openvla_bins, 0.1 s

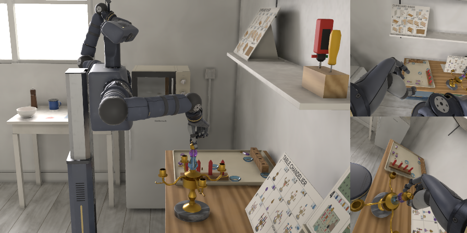R 75 112 1583, -2 97 24, 31 -23 92, 3, tips 1 34 124, 28 60 125, 7 45 69, -10 42 62, -22 41 56. L -257 -432 2124, 24 90 -37, -93 10 -36, 27, tips 15 -18 124, 15 -76 125, 6 -44 74, -10 -40 66, -21 -39 59. Base. Camera 829, 1 -96 -26

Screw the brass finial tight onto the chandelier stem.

128 128 128 128 128 128 0 128 128 128 126 128 128 128 128 128 128 128 128 128 128 128 128 128 128 128 128 128 72 128 128 128 128 128 128 128 128 128 128 128 128 128 128 128 128 128 128
